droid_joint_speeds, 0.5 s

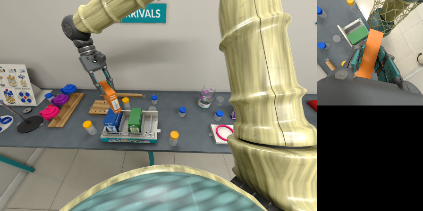R joints 133 8 56 96 -32 -84 36, 603 94 337, -34 -16 -93, -42 91 0, 34. Torso joints 654. Base. Camera 127 -21 682, 66 -18 -73, -26 -96 0

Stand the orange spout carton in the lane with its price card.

[0.09, 0.14, -0.16, 0.19, 0.18, 0.29, 0.53, 0.71, -0.001, 0.000, 0.000, 0.000]
